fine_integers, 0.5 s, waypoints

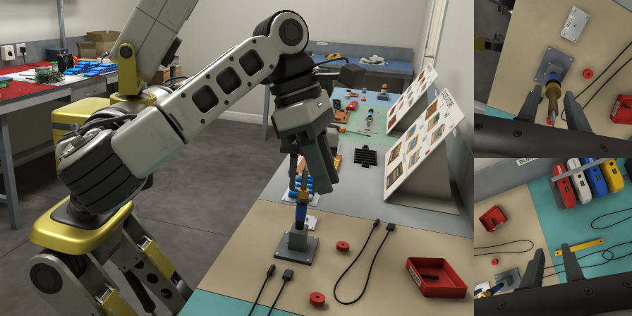R 481 -321 277, 41 -9 -91, -22 -98 0, 28. L 442 -59 155, 0 0 -100, 99 10 0, 36. Base. Camera 465 -912 517, -18 92 -35, 98 21 5
48054,-32079,27677,30039,-3367,6602,2776,44192,-5948,15469,21006,23327,13,3621,0,0,0

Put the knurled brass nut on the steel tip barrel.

48051,-32071,27677,30039,-3364,6603,2776,44191,-5952,14275,21016,23317,16,3621,-19,1,0
